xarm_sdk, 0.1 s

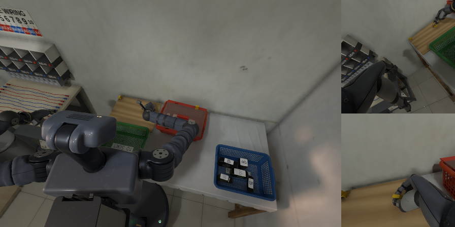R 641 -69 795, 43 57 -71, 79 -61 -2, 1, tips 15 35 124, 16 58 126, 7 45 63, -10 42 56, -22 41 51. L 360 411 992, 0 0 -100, -98 20 0, 96, tips 15 12 123, 21 -106 124, 4 -106 125, -13 -107 122, -28 -104 102. Base. Camera -150 -250 1780, 60 -2 -80, -1 -100 2
right.set_servo_cartesian([641.1, -68.7, 795.0, -178.7, -45.1, 51.3])
right.set_gripper_position(11)
right.move_thumb(15.3, 34.9, 124.1)
right.move_index(15.8, 57.5, 125.7)
right.move_middle(6.8, 44.8, 63.4)
right.move_ring(-10.5, 42.5, 55.9)
right.move_little(-21.9, 41.3, 51.0)
left.set_servo_cartesian([359.9, 411.3, 992.0, -179.9, -0.2, -101.7])
left.set_gripper_position(850)
left.move_thumb(15.1, 12.0, 123.1)
left.move_index(21.1, -105.7, 124.2)
left.move_middle(4.0, -106.2, 125.3)
left.move_ring(-12.5, -106.9, 121.5)
left.move_little(-28.1, -104.4, 102.2)
base.move(0.0, 0.0, 0.0)

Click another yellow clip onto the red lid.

right.set_servo_cartesian([641.3, -69.0, 791.4, -178.7, -45.0, 51.2])
right.set_gripper_position(2)
right.move_thumb(16.2, 50.1, 118.9)
right.move_index(19.0, 40.2, 118.9)
right.move_middle(6.8, 44.7, 63.2)
right.move_ring(-10.7, 42.7, 55.6)
right.move_little(-21.1, 40.4, 51.8)
left.set_servo_cartesian([359.9, 411.4, 992.0, -179.9, -0.2, -101.7])
